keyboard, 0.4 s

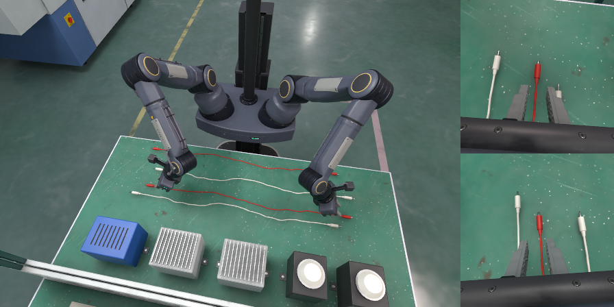R -301 889 474, -58 81 10, 17 0 99, 26. L 371 890 355, 58 81 -10, -17 0 -99, 26. Base. Camera 950, -2 82 57, 100 2 0

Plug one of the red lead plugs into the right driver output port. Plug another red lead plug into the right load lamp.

R> a35 f24 w10 L> d33 f25 s4
